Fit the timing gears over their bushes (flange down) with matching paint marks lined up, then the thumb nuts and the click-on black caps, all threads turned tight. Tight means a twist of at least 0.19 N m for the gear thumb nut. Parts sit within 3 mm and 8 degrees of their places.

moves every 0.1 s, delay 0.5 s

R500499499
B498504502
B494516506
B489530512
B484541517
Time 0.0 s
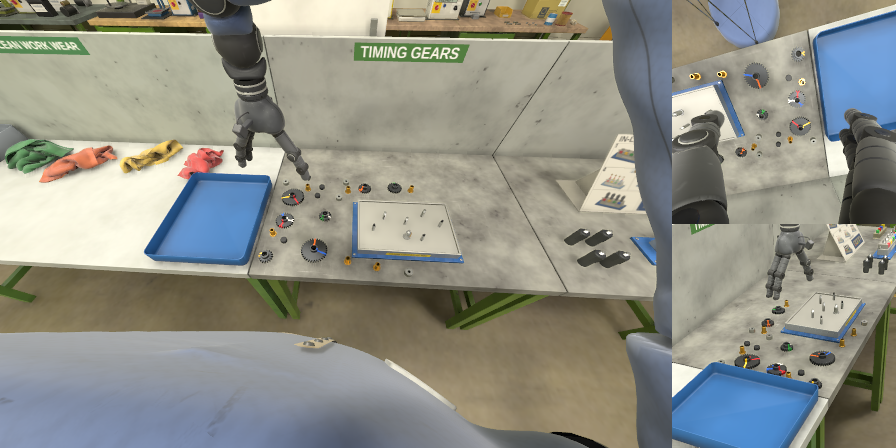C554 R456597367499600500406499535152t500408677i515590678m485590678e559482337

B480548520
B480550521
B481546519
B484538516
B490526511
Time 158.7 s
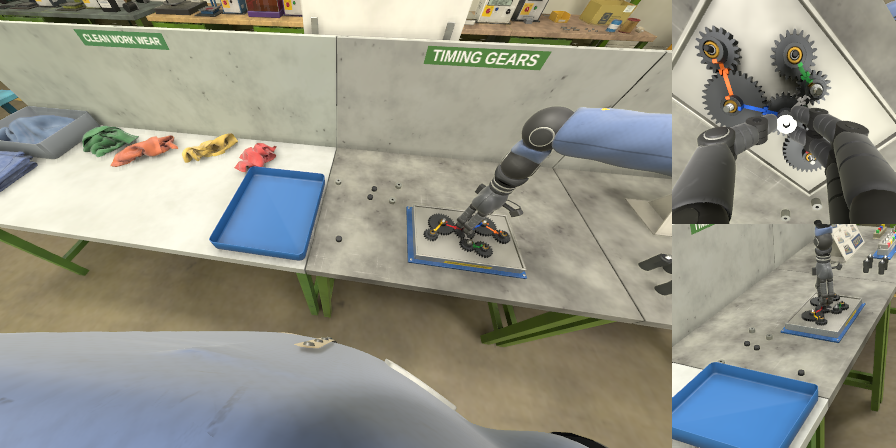C554 R614658364500600501410500456014t500481676i515518677m485518677e676538282

R498498499500546499500
R498498499500547499500
R498497499500547500500e501508498
R498498499500547500500
R498498500500546500500
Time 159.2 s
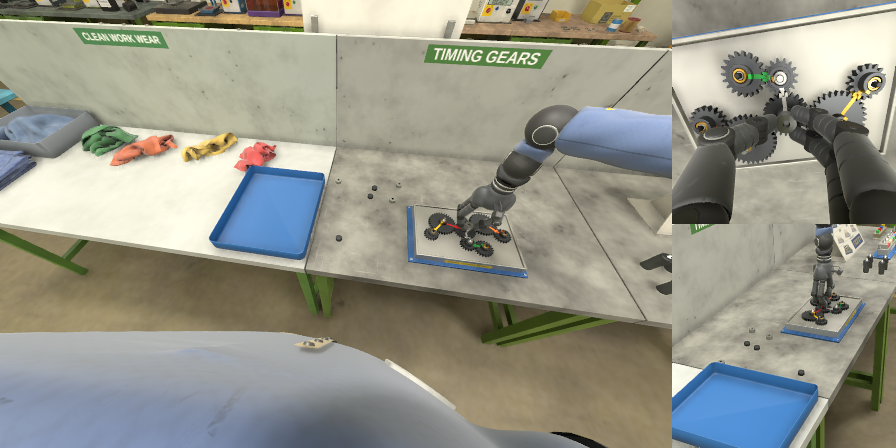C554 R614657364500600501410499543014t500481676i515518677m485518677e677542280

R498498500500546500500e501506499
R498498500500544500500
R498498500500537500500
R499497500500526500500
R499498500500513500500
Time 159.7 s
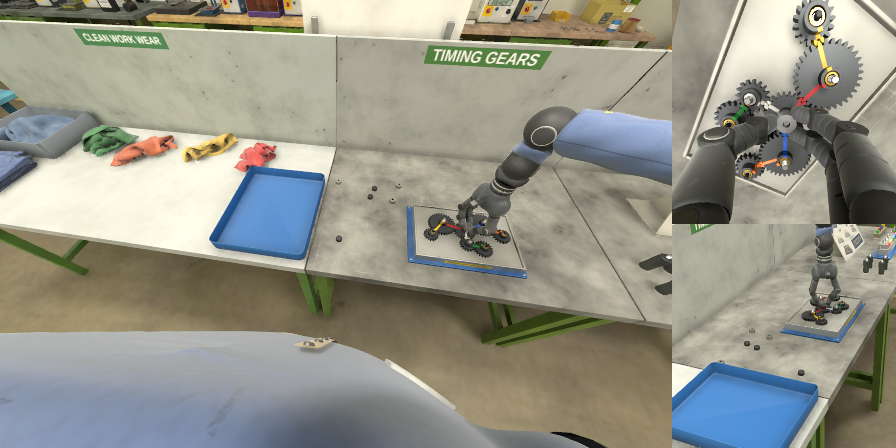C554 R614658363500600501477499597014t500481676i515518677m485518677e678546280

hold
hold
Rt500524489i500482493m500482492
Rt500509497i500493498m500493498e501496500
Rt500499500i500501500m500501500
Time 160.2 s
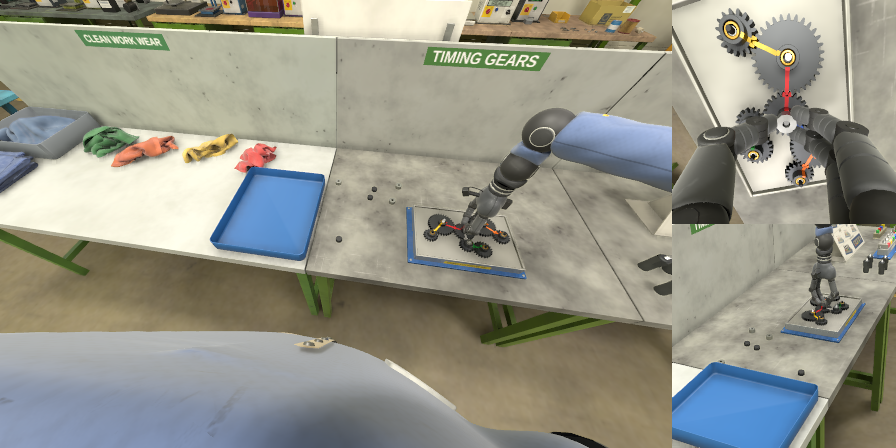C554 R613659363499600501548500588014t500481676i515518677m485518677e678550280

Rt500498500i500502500m500502500
R499498499t500498500i500503500m500503500
Rt500497500i500504500m500504500e501497500
Rt500496499i500505500m500505500
Rt500497500i500505500
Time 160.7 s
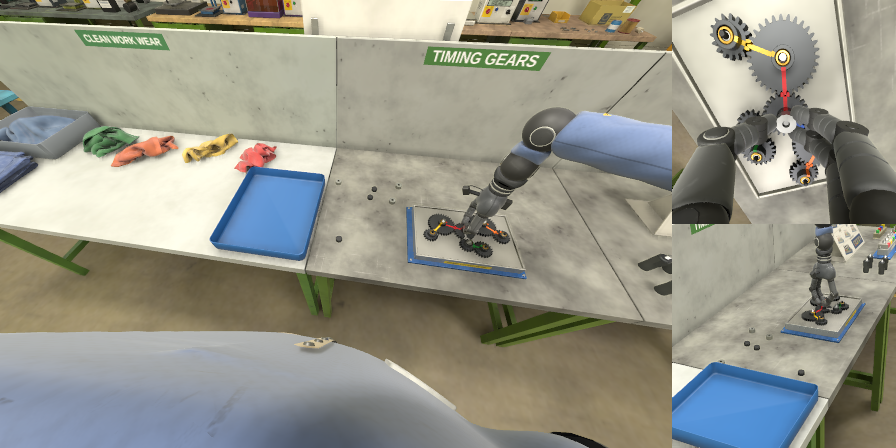C554 R613659363499600501551500586016t500480677i515518678m485518678e678549280

Rt500498500i500502500
hold
R499498500500499499500
R499498500500493499500e498489503
R499498499500484500500e498476502
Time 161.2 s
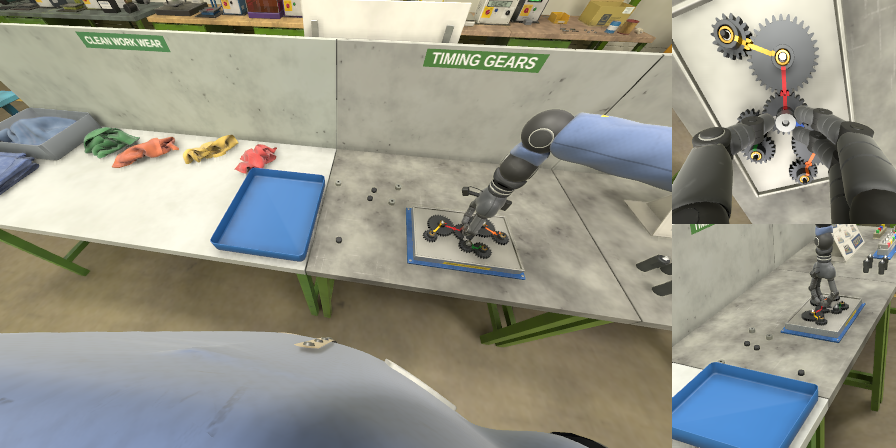C554 R614660363499600501550500586026t500475676i515524678m485524678e678549280

R500498498500471500500e499479500
R500497499500459500500
R500499499500454500500e499492501
R500500499500453500500
R500498500500453500500
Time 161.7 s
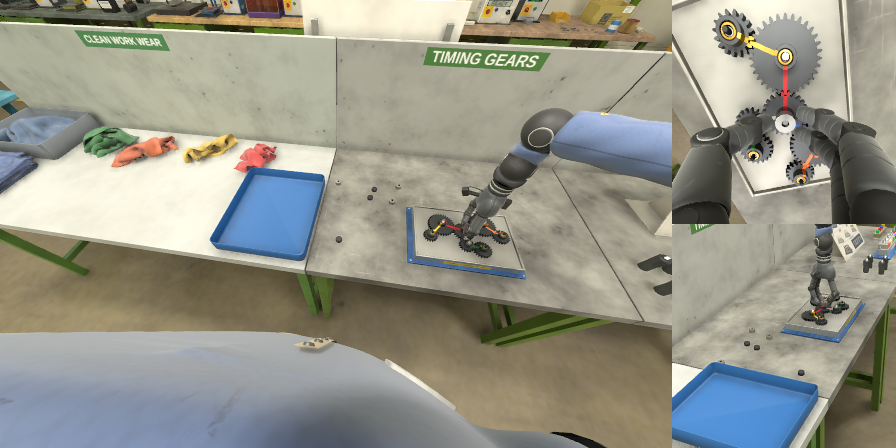C554 R613659363500600501543499590029t500474676i515525678m485525678e677545281

R500498500500453500500e497493503
R500498501500452500500
R499498501500452500500
R499499500500453500500e498493502
R499498501500453500500
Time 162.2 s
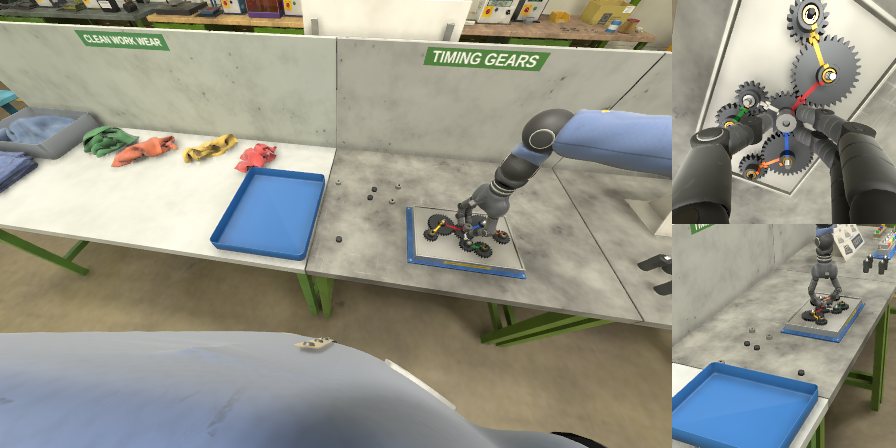C554 R614659363500600501465499594029t500474676i515525678m485525678e676538282

R499498501500453500500e497491503
R499498500500453500500
R499498500500455499500
R498499500501456500500e499501501
R498499500500455500500
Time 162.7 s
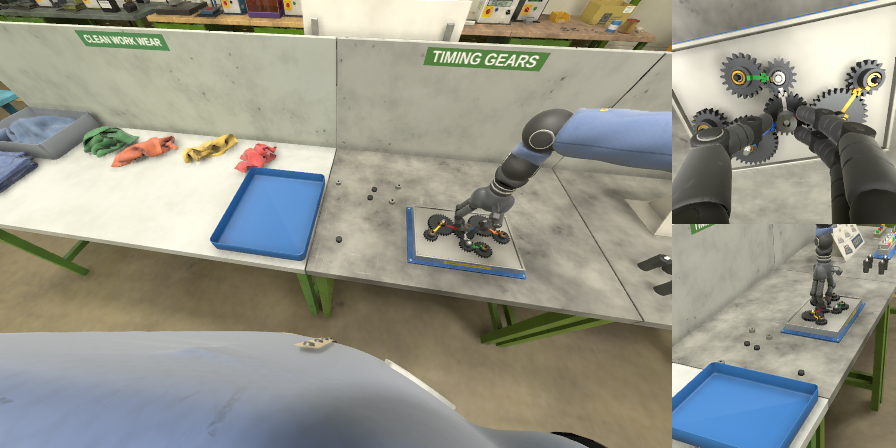C554 R615659364500600501405500530029t500474676i515525678m485525678e675533283

R498499500500454500500
R498498501500453500500
R498498500500452500500e496492504
R497498500500453500500
R497498499501453500500e496491503
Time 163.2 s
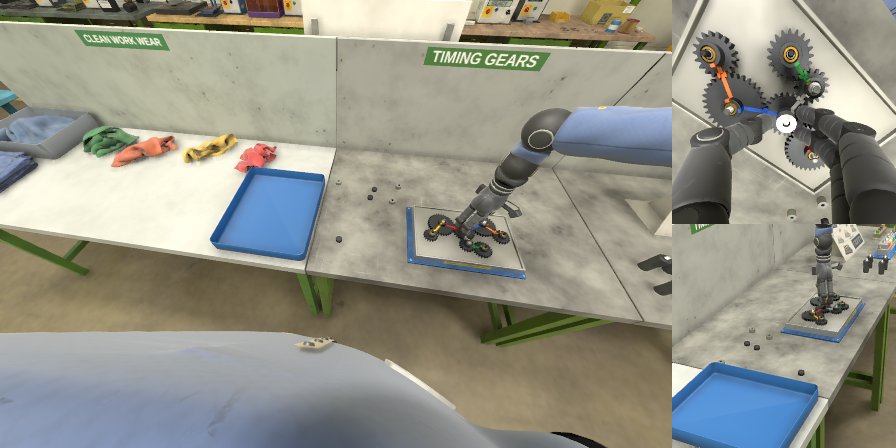C554 R614659364500600501416500446029t500474676i515525678m485525678e674529284

R498498499501453500500
R498498499500453500500e496491503
R498499498500453500500
R498498499500452500500e495489503
R498498498500452500500
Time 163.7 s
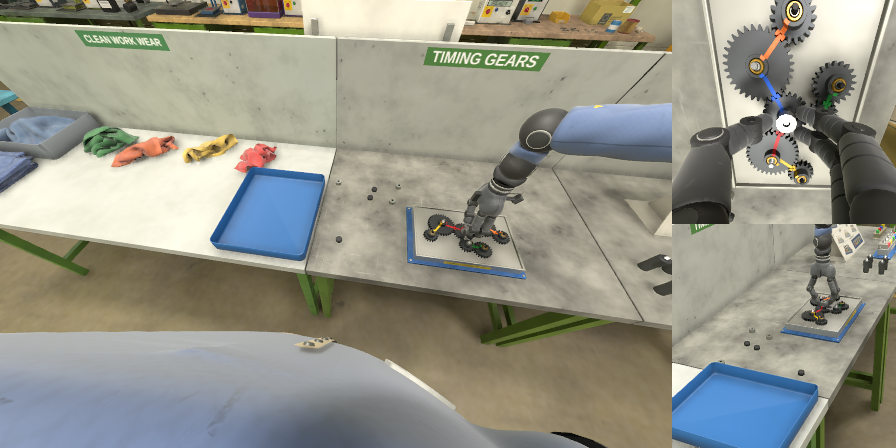C554 R614659365500600501491501400029t500474676i515525678m485525678e672525286

R497498499500453500500
R499498499500453500500e495491504
R499499498500453500500
R499498498500453500500e494489504
R499499498500453500500
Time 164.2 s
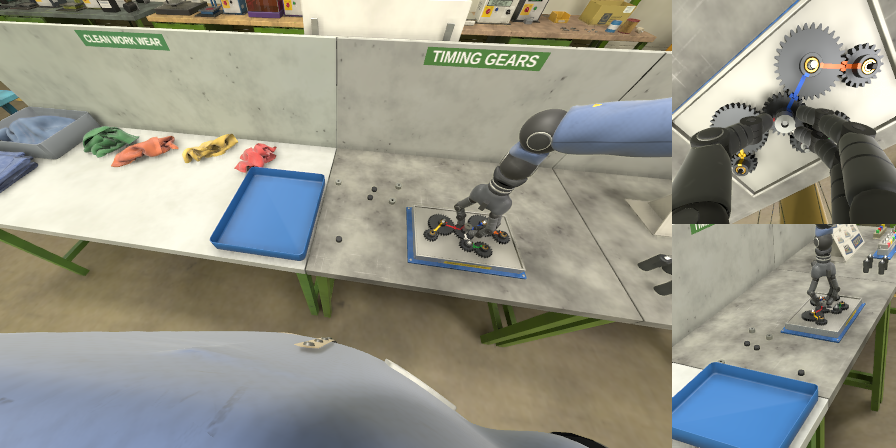C554 R613659364500600501573501432029t500474676i515525678m485525678e669518287

R499498499500458500500e502504499
R499498499500466500500
R500499499500479500500
hold
hold
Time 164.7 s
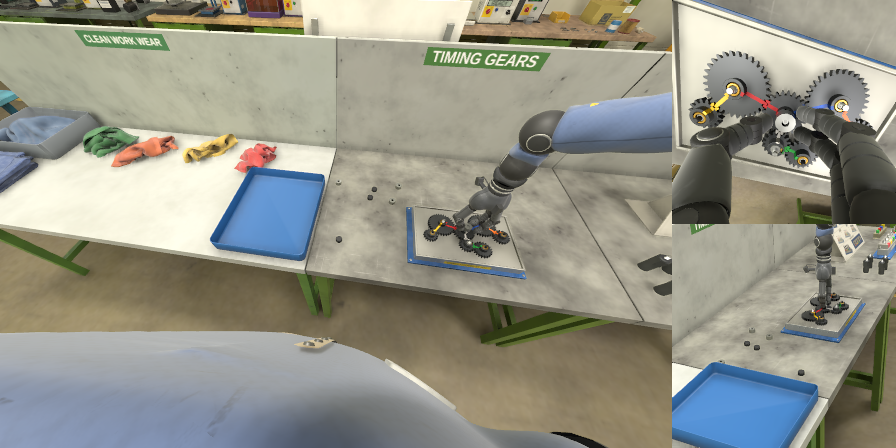C554 R613659364500600501599500516029t500474676i515525678m485525678e666512289

Rt500502500i500498500m500498500
Rt500505500i500496500m500496500
Rm500496500
Rt500505500i500496500m500496500
Rt500499500i500496500m500496500
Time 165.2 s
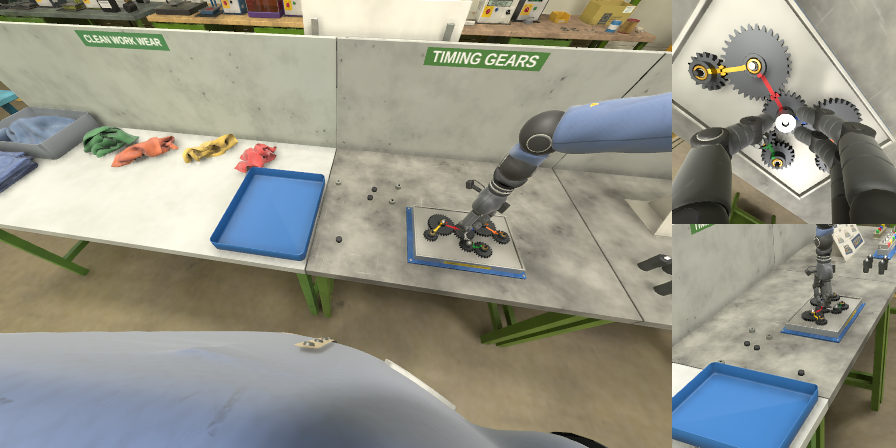C554 R613659363500600501583500555029t500474676i515525678m485525678e666512289

Rt500499500i500496500m500496500
Ri500501500m500495500
Rt500505498i500498499m500498499
Rt500517494i500489496m500490496
Rt500523490i500483493m500484493
Ri500484494
R499498500500510500500t500521491i500483494m500484494e508515495
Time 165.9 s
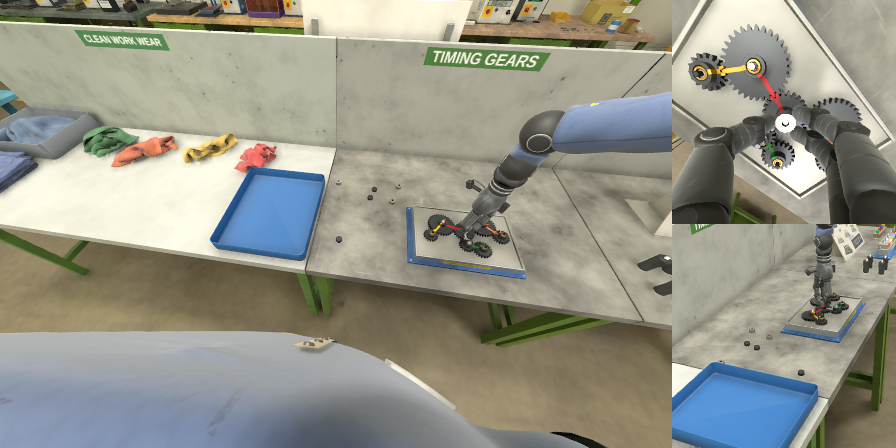C554 R613659363500600501584500555020t500477677i515520678m485518678e666512289

R499498500500523500500t500521491e514528491
R499498500501535500500t500523490i500482493m500482493
R499499501500544500500t500526488i500480492m500480492
R498499501500548500500t500529486i500478491m500479491
R499498501500549499500t500529485m500479490e504511498
R499498501500549499500
R499498501500549500500
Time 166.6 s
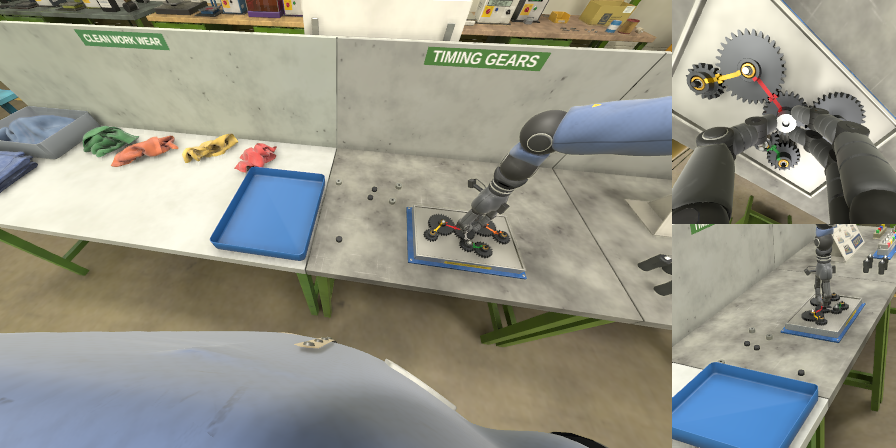C554 R613659363499600501592500540015t500480676i515518677m485517677e669517287

R500498501500549500500e505513497
R500498500500548500500
R500498500500548500500e503511498
R501498500500546500500
R501498500500544499500e501502499
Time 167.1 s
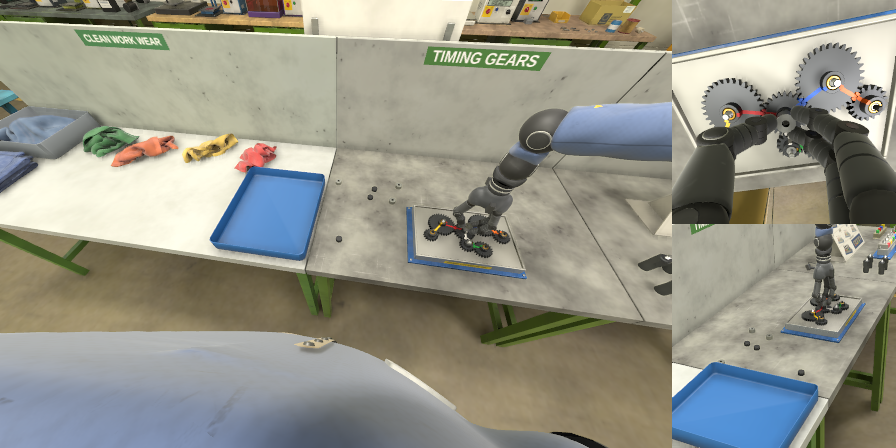C554 R613659364500600501589500454014t500480676i515518677m485517677e672524286

R501498500500544499500e500500500
R500498499501546500500
R501498499501547500500e504509495
R501498499500546500500
R500498499500546500500
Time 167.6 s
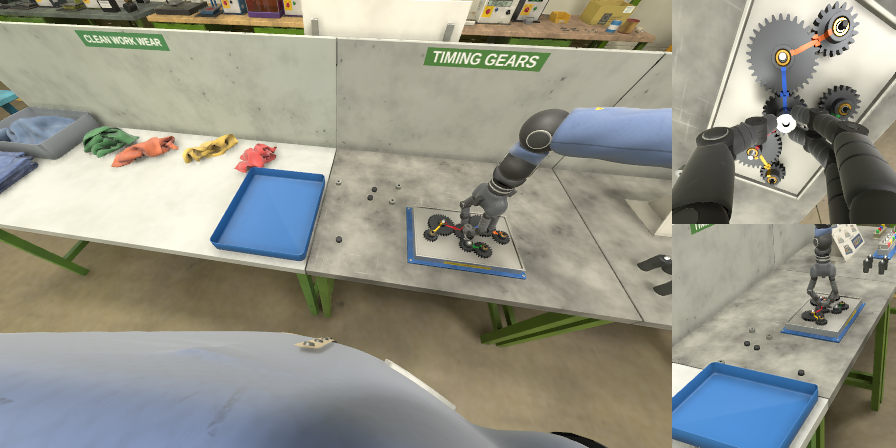C554 R614659364499600501517501401014t500481676i515518677m485517677e674531284

R500498498500547499500
R500498498500547499500e501508500
R500498498500546500500
R499498498500546500500
R499498498500547500500e501509499
